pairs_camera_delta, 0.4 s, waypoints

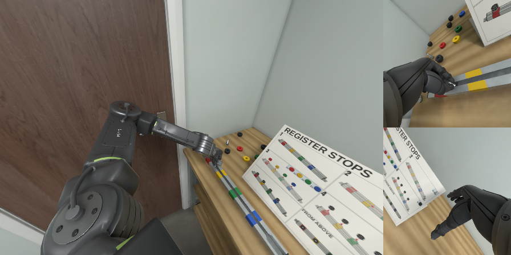R 481 211 110, 0 82 57, 71 -40 58, 81, tips 13 -10 103, 18 89 104, 3 90 105, -11 90 102, -24 88 86. L 120 178 639, 0 82 57, -69 41 -60, 0, tips 13 -32 104, 21 -44 106, 5 -46 105, -8 -35 49, -18 -35 44. Base. Camera 549, 0 -82 -57

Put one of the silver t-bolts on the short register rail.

R: position x=+0 y=+0 z=+0 | L: position x=-19 y=-23 z=+35 rotation rx=+0.3 ry=+0.6 rz=+0.5 grip=-1 thumb thumb_x=+1 thumb_y=-8 thumb_z=-2 index index_x=-1 index_y=+5 index_z=-2 middle middle_x=+0 middle_y=+3 middle_z=-1 ring ring_x=+0 ring_y=+1 ring_z=+1 little little_x=+0 little_y=+0 little_z=+0 | base forward=+0 left=+0 turn_left=+0.0
